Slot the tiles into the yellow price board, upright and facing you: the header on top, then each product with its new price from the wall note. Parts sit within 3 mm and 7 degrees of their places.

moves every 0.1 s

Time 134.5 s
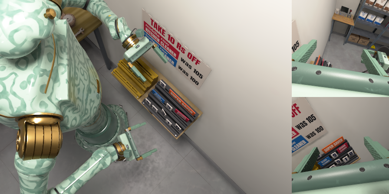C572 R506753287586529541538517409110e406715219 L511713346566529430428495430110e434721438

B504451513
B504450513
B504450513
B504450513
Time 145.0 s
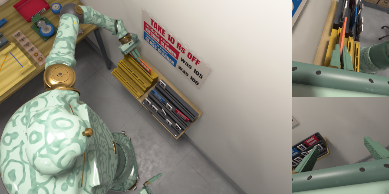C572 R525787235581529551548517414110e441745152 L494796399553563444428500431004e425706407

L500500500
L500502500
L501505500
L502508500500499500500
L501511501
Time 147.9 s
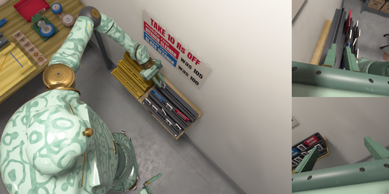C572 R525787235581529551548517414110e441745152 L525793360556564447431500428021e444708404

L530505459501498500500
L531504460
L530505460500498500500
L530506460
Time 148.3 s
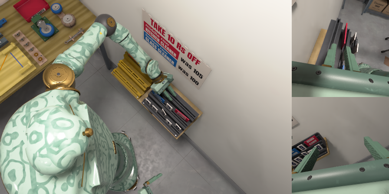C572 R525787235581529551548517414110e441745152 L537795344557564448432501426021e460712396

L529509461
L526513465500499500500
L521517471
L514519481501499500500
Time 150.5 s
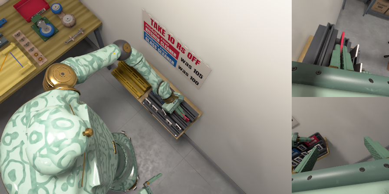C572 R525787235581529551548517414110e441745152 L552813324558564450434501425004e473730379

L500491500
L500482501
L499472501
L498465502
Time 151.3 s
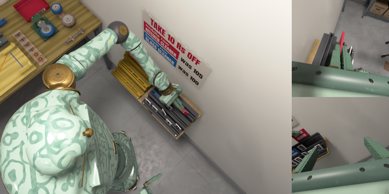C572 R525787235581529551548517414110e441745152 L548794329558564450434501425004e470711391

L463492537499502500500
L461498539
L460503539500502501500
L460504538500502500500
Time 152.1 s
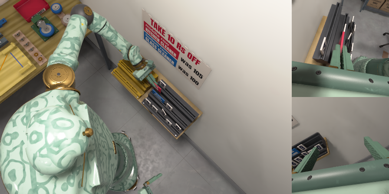C572 R525787235581529551548517414110e442746152 L512793363556564447431501428004e433706406

L461504538
L461503538499501500500
L461504539499501500500
L462504538500502500500
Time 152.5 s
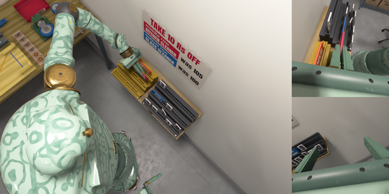C572 R525787235581529551548517414110e442745152 L495795380555563446429501429004e419704407

L462506538
L463510537500501501500
L467515532
L474520526500501500500
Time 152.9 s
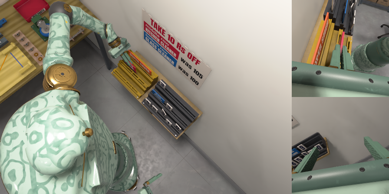C572 R525787235581529551548517414110e442746152 L481798394554564445428500430004e414704407

L484523517
L491523509
L496514503
hold
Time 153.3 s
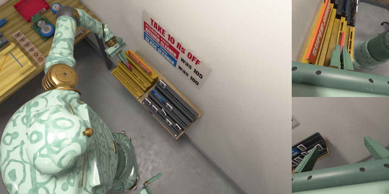C572 R525787235581529551548517414110e442746152 L474808401553564444428500431004e419710406

L500500500
hold
hold
L500502499
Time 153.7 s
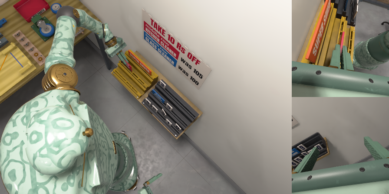C572 R525787235581529551548517414110e442746152 L474808401553564445428501431004e420710406

L500504499
L500508499
L500511500
L500512500
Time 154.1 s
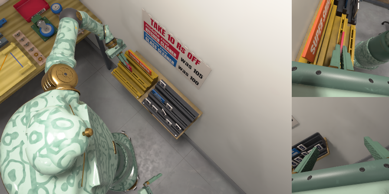C572 R525787235581529551548517414110e442746152 L474812401553564445428501431004e422712406

L500511500
L500506499
hold
hold
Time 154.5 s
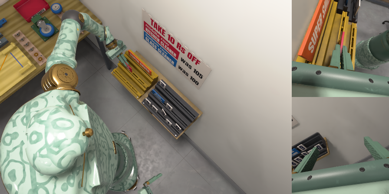C572 R525787235581529551548517414110e442746152 L474814400553564445428501431004e423715405

L500500500500500500500
L500500500500500500517
hold
hold
hold
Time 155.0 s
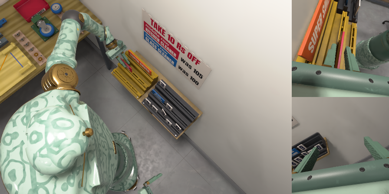C572 R525787235581529551548517414110e442746152 L474814400553564445428501431021e423715405

L500498499
L503489497
L507479493
L515477484502500502500
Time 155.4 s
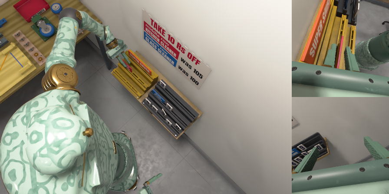C572 R525787235581529551548517414110e442746152 L476810399553564445428501431021e421711406

L523481475503500503500
L529487469504500504500
L533493466505500504500
L535497464505500505500
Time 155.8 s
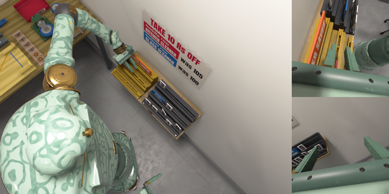C572 R525787235581529551548517414110e442746152 L488804387550570449428501431021e419706407

L534499463505500505500
L534500463505500505500
L534501463505499505500
L535501464505499505500e548494494
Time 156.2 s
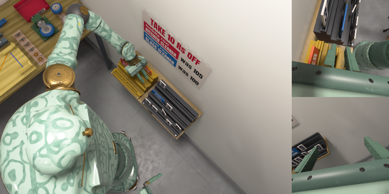C572 R525787235581529551548517414110e442746152 L503804370544577455428501431021e433706406

L534500465505499505500e555491489
L528500471504500504500e554484486
L521499478503500503500e547485484
L518500482503499503500e540487483
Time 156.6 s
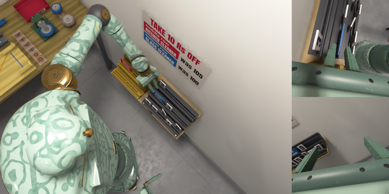C572 R525787235581529551548517414110e441745152 L515804357540582459427501431021e455701401

L518500482503499503500e534492483
Re501500500 L519501481503499503500e531495482
L521501479503499503500e527500484
L521501478503500503500e518507487
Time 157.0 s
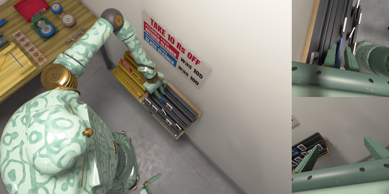C572 R525787235581529551548517414110e442745152 L522804350537585462428501431021e469699393

L522502477504500503500e516512487
L523503476504499503500e518515484
L521505479e514517486
L515506485e507517491
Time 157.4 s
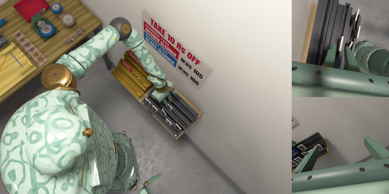C572 R525787235581529551548517414110e442745152 L533806339533588467428501431021e475705387

L507505493e502512496
Le500505499
hold
L500499500
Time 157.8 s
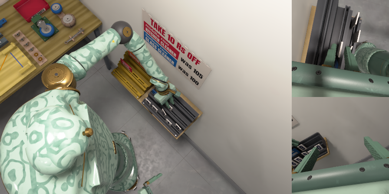C572 R525787235581529551548517414110e442745152 L535807337533588467428501431021e476708386

L500500499
L499505499499501500500e497508501
L498511499e495515501
L498514500e496515499
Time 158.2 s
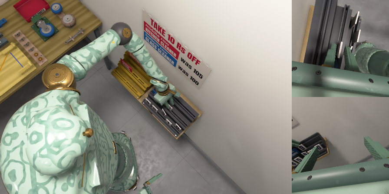C572 R525787235581529551548517414110e442745152 L535809336533588466427500431021e475711386

L499513500
L500508499
L500503500
hold
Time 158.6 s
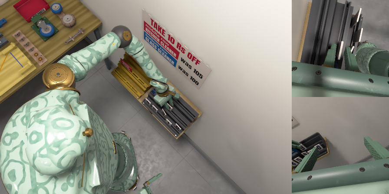C572 R525787235581529551548517414110e441745152 L535813336533588466427500431021e475714385

L499500500500500500479
hold
hold
hold
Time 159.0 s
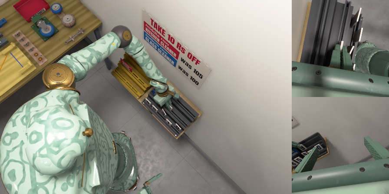C572 R525787235581529551548517414110e442745152 L535813336533588466427500431004e475714385

L500499500
L500492500
L500483500
L499473500e492487511
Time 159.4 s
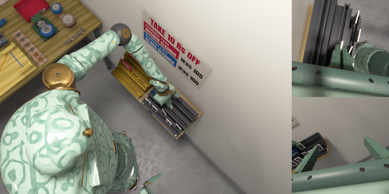C572 R525787235581529551548517414110e442745152 L535808336533588466427500431004e474712387

L499465501e488485514
L496463505e486482515
L491466509e483480516
L482474518e476481519
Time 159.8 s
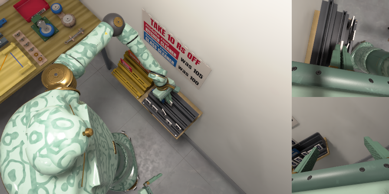C572 R525787235581529551548517414110e442745152 L532793339533588466427501431004e468704393

L474481527
L467491534e457496523
L463499538e450502522
L462504540e453501517
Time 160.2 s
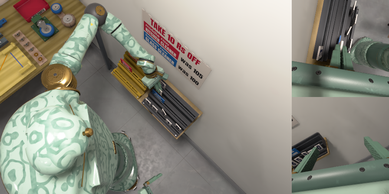C572 R525787235581529551548517414110e442745152 L517790355533588466427501431004e450701403

L463506539e453502513
L463507539e451503510
L462508539
L463510539
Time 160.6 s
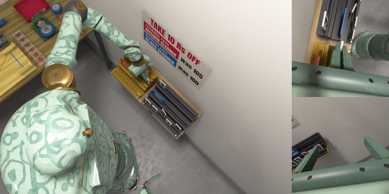C572 R525787235581529551548517414110e442745152 L501794372533588466428501431004e430702407

L464513538
L469518534
L474522528
L483524519
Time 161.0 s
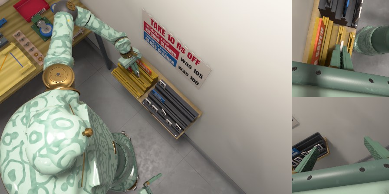C572 R525787235581529551548517414110e442745152 L489802385533588466428501431004e419702407

L490523511500500500500
L496515504
L499506501
hold
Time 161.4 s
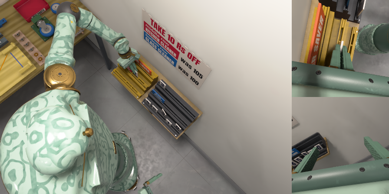C572 R525787235581529551548517414110e442745152 L487807387533588466428501431004e421704407

hold
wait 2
L500501500
L500503499500500501500
L500508499
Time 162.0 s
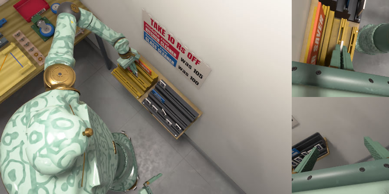C572 R525787235581529551548517414110e442745152 L487808387533588466428500431004e422705407

L500511500
L500512500
L500511499
L500506500
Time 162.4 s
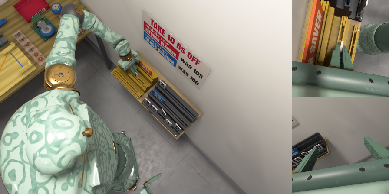C572 R525787235581529551548517414110e442745152 L487813387533588466428500431004e425707407

hold
hold
L500500500500500500517
hold
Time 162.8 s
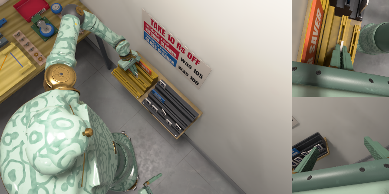C572 R525787235581529551548517414110e442745152 L487813387532588466428500431015e425708407

hold
hold
L500498499
L502488496
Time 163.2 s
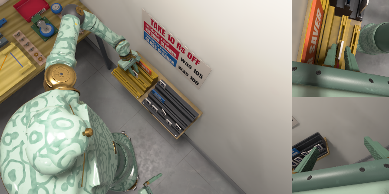C572 R525787235581529551548517414110e442745152 L487813387533588466428500431021e425707407

L505477491
L511475481
L516480469
L522488460
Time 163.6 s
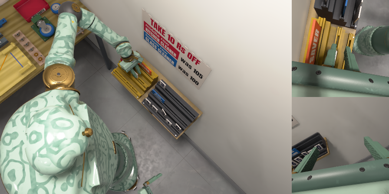C572 R525787235581529551548517414110e442745152 L492804379533588466428500431021e424704407

L526496454501500500500
L528502452
L527505452
L526507452
